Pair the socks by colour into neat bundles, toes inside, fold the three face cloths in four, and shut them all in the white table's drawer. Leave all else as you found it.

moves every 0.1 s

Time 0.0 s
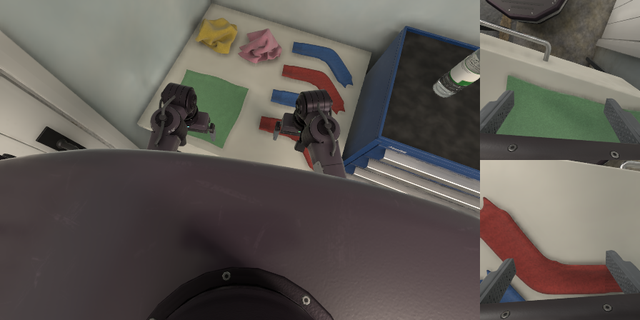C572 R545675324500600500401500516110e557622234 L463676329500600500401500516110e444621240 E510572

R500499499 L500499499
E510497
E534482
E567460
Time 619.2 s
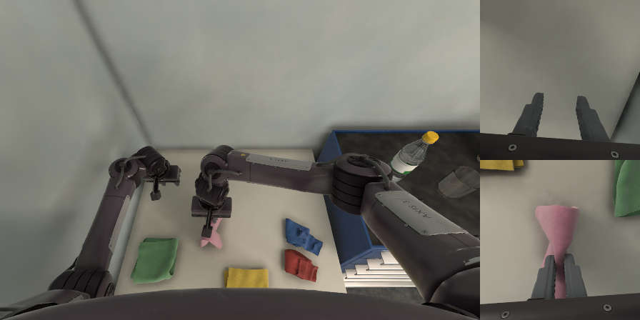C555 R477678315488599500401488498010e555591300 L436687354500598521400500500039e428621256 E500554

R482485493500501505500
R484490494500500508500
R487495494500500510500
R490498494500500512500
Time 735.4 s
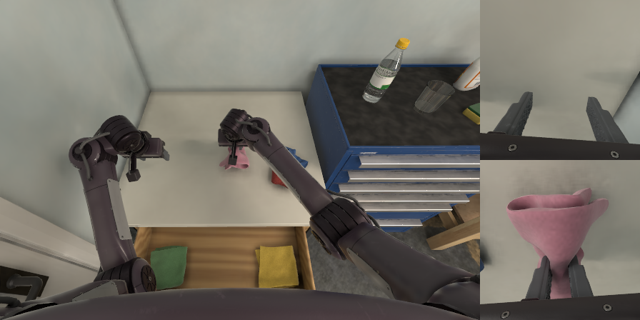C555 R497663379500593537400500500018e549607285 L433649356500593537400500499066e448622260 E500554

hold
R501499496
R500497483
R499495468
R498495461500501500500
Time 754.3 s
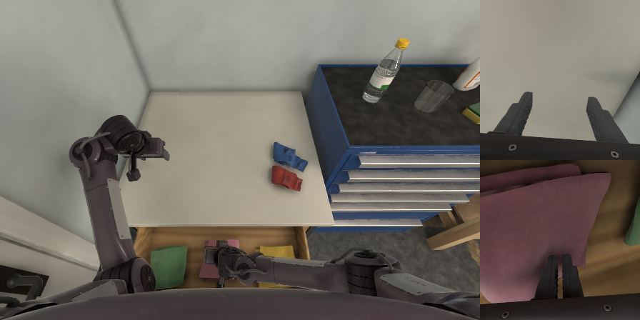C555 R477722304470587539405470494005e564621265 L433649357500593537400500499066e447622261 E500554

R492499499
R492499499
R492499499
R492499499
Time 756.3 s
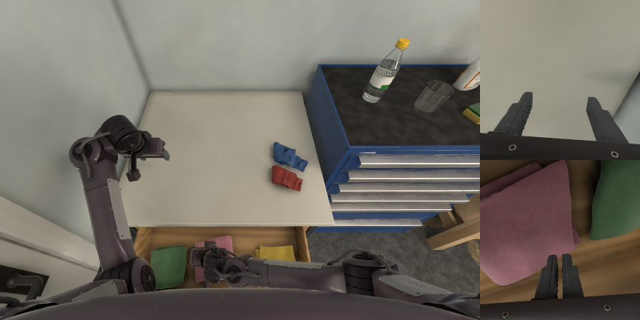C555 R469710300470587539405471493005e564621264 L433649357500593537400500499066e447622261 E500554

R522474492500498492500e523495506
R528473493500498492514e526493506
R531472494500499492500
R531471494500499492507
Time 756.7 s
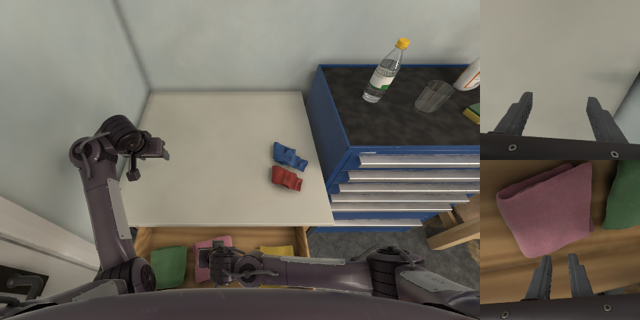C555 R481698298480590538402482491019e576618266 L433648357500593537400500499066e447622261 E500554

R530471496500497492500
R528470500500495493509
R526468504500494493500
R525466508499493493509
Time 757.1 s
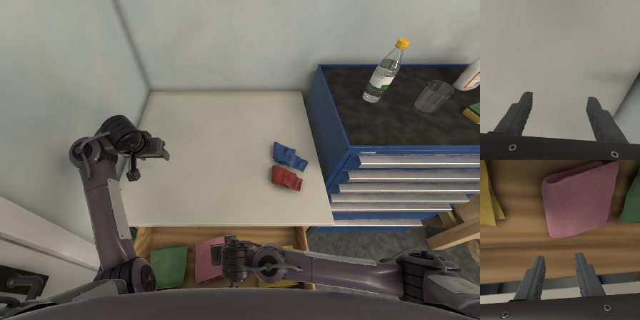C555 R493685298487592537402493484035e587615262 L433648357500593537400500499066e447622261 E500554

R524466513499492494500
R525467517499492494509
R525470519499492493500
R525475520500492493506
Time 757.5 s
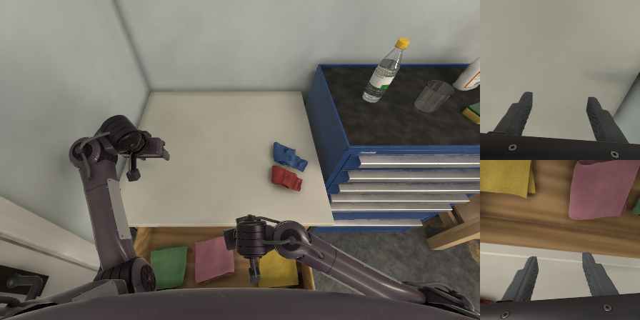C555 R503670305491593534404501472053e587620246 L433648357500593537400500499066e447622261 E500554

R525480522499491494500
R525484524499490495506
R525487526499489495500
R525488530499488495506
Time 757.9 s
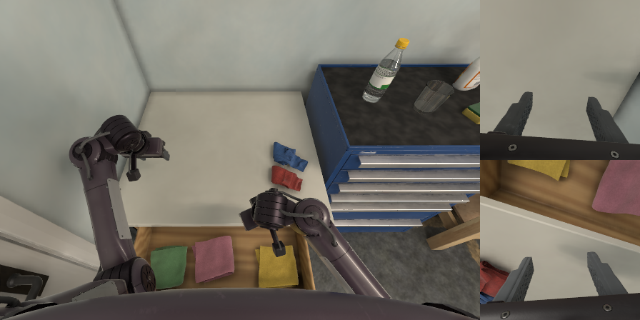C555 R515662316493594532410508457065e573625234 L433648357500593537400500499066e447622261 E500554

R525492534498488495500
R522494533498489495500
R513496521499493497500
hold
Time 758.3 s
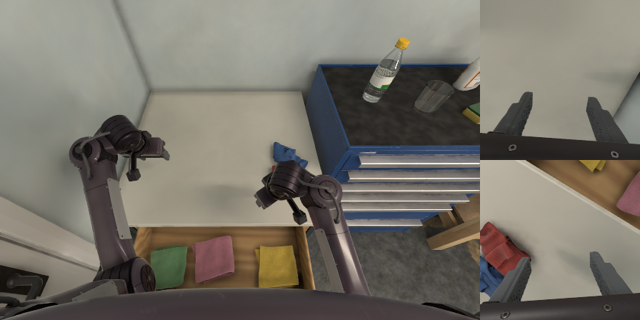C555 R524660329494596528419512443071e557627237 L433649357500593537400500499066e447622261 E500554

hold
hold
hold
hold
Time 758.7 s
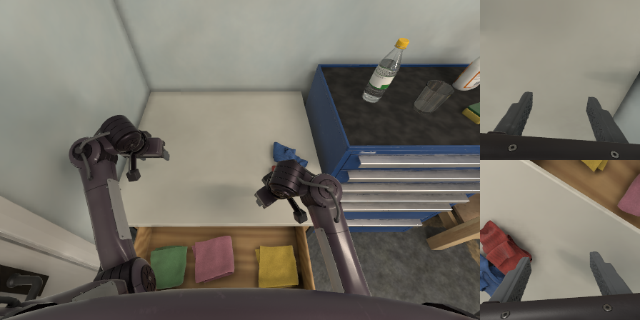C555 R524660329495596529419513443071e557627238 L433648357500593537400500499066e447622261 E500554

R499500500
hold
hold
R500499499
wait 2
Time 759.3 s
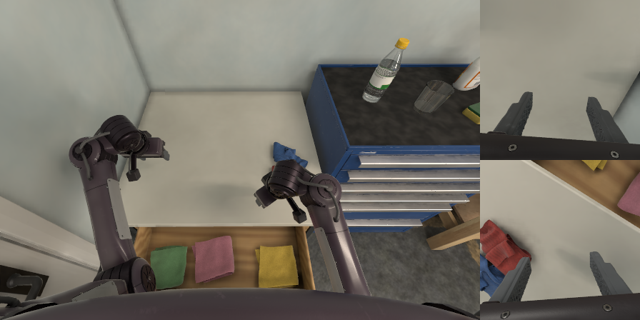C555 R523660329495596529419513443071e557627238 L433648357500593537400500499066e447622261 E500554

R507498513499496499506
R512497524498492498500
R508497518498494498500
hold
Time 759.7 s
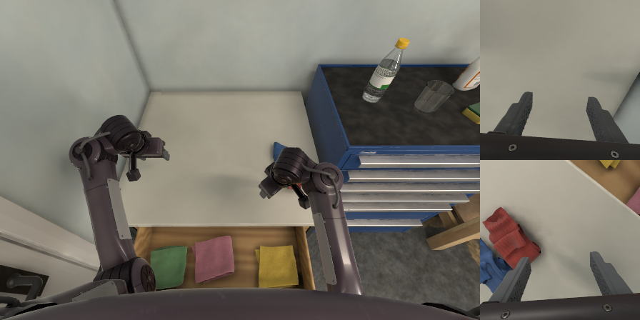C555 R526659336494596526423513437077e551626244 L433649357500593537400500499066e447622261 E500554

R501499499500499499506e504500500
R505499508500496499500e501499507
R511498522498493498500e495497522
R509498520498494498500
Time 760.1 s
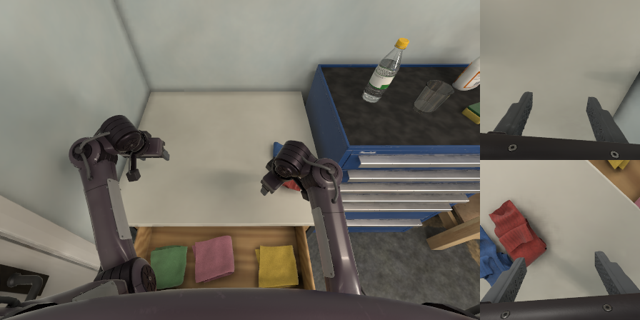C555 R528659342495597524428513432083e550625248 L433648357500593537400500499066e447622261 E500554

R504499508
Re506501497
hold
R502499503500499500505e505500502
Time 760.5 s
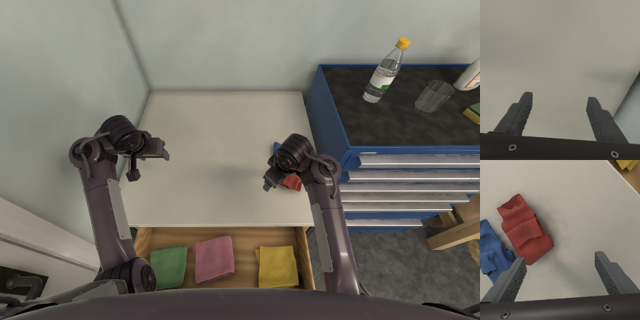C555 R530659343495597523429513430083e551625248 L433648357500593537400500499066e447622261 E500554

R507499517499494498500
R512500529498491497510
R513499533497490497500
R512499532497490498500
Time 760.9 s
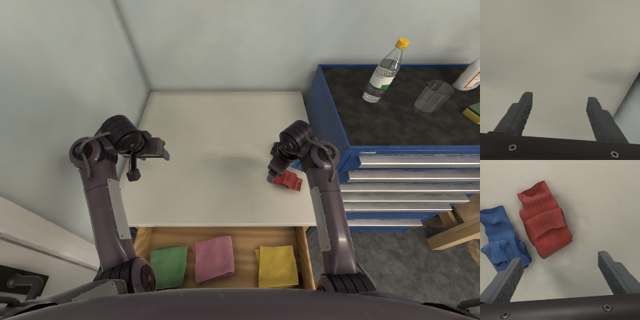C555 R534659354496598519438513422093e551623259 L433649357500593537400500499066e447622261 E500554

R512500530498491498500
R512501530499492498500
R512503531499493498500
R511505532499493498500
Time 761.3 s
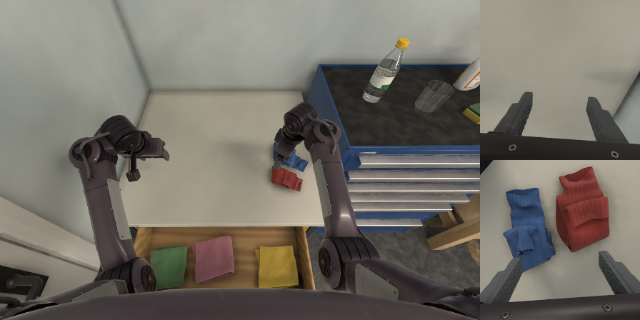C555 R538660368497599516449512415093e554616274 L433648357500593537400500499066e447622261 E500554

R510506532499492499503
R509505527499493499500
R505502513
hold
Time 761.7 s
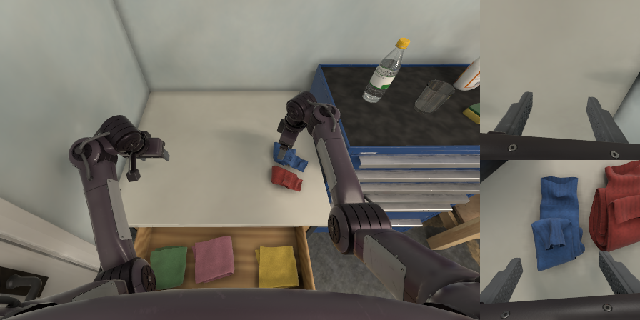C555 R542662379497599513458511410093e558608285 L433649356500593537400500499066e447622260 E500554

R500498497501500500503
hold
hold
R500500500
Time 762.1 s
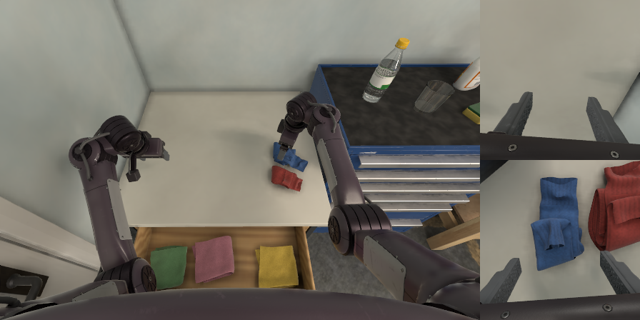C555 R542662379497599514458511410096e558608285 L433648356500593537400500499066e447622260 E500554

hold
hold
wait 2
R500499498
R500499497
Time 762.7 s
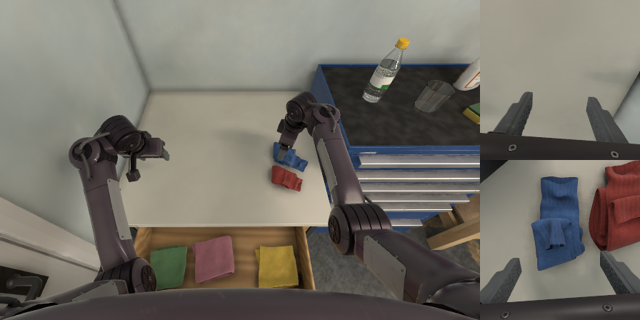C555 R542662379497599514458511410096e558608285 L433648356500593537400500499066e447622260 E500554

hold
hold
hold
R502506502498500501496
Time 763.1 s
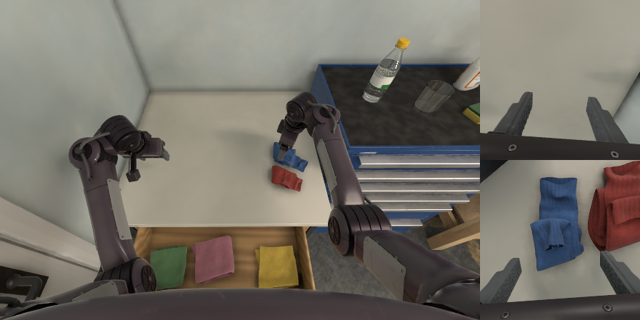C555 R542663379497599513458511410096e558609285 L433648356500593537400500499066e447622260 E500554

R504513504497500502493
R505514504496500502500
R503513503496500502496
R502511501497500502500
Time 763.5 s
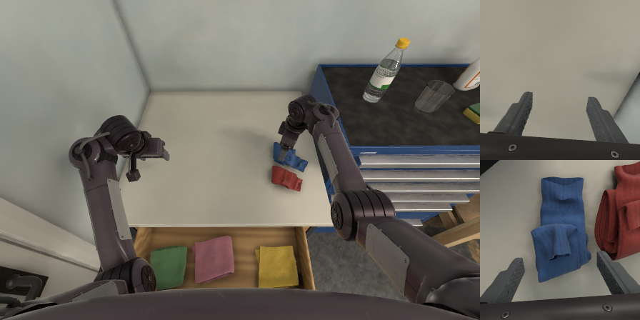C555 R543669381494600507457504410088e559603290 L433648356500593537400500499066e447622260 E500554

R501510499498500501500
R500509499
R500509498
R500508498
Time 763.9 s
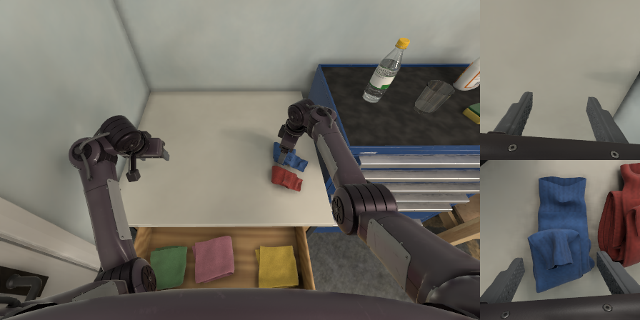C555 R543674381493600506457502410088e559601292 L433648356500593537400500499066e447622260 E500554

R500508498
R500507499
R500506498
R500504498
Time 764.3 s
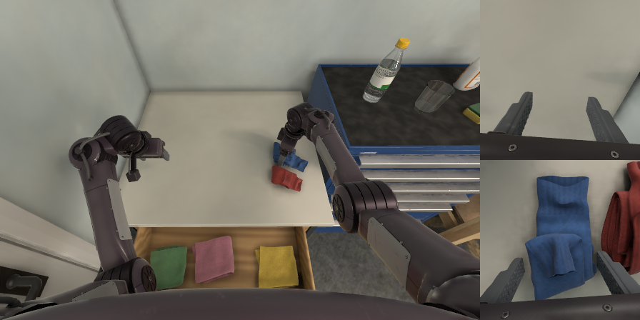C555 R543678381493600506457502410088e559600293 L433648356500593537400500499066e447622260 E500554

R500503498
R500501498
hold
hold
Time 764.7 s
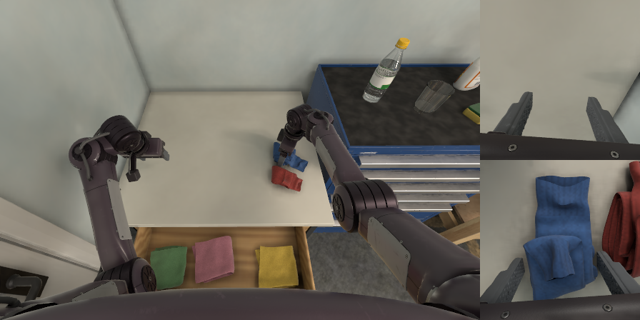C555 R543678382493600506457502410088e559600293 L433648356500593537400500499066e447622260 E500554

R500502498500500501497
R500504498
R500503498500500500497
R500501498
